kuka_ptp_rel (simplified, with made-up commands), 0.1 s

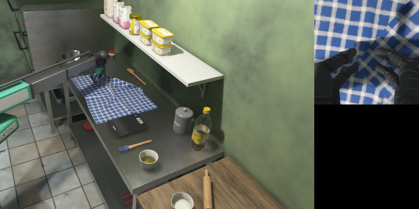R joints -72 223 226 19 -86 12, 272 923 33, -28 17 -94, 51 86 0, 35, tips 18 -26 146, 18 25 146, -18 25 146, -18 -26 146. Torso joints 835. Camera 1059 -688 1039, -15 81 -56, 97 24 9

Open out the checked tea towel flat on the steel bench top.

PTP_REL {A1 -0.01, A2 0.3, A3 0.3, A4 -0.05, A5 0.00, A6 0.01}
GRIP(35.4)
SET_torso({t1 -2.9})
